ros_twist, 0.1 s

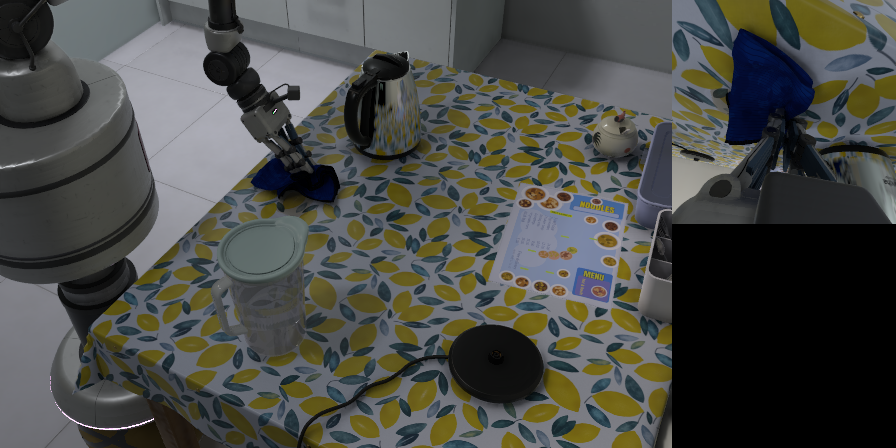R 446 -127 33, 29 -46 -84, 84 54 -1, 5. Camera -107 -1174 949, 38 63 -68, 83 -56 -6

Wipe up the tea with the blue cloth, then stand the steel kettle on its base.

twist: {linear: {x: 0.049, y: -0.114, z: 0.000}, angular: {x: -0.03, y: 0.00, z: -0.13}}
gripper: {position: 0.000}
